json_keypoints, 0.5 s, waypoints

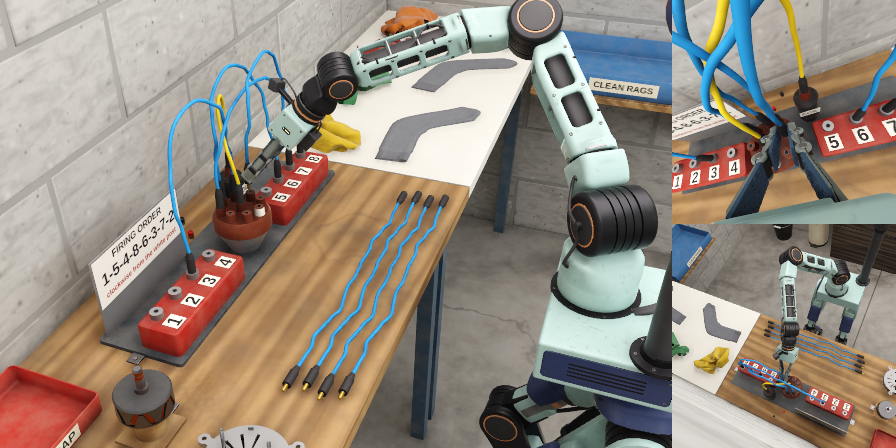R 709 -49 166, 63 8 -77, 0 -99 -11, 14. Base. Camera 52 1094 924, 32 -76 -56, -93 -38 -2
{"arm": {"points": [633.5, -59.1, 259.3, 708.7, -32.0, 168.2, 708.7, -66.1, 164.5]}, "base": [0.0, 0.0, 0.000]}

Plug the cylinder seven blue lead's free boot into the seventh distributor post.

{"arm": {"points": [632.4, -48.1, 255.3, 707.9, -38.4, 162.0, 707.8, -58.5, 162.1]}}
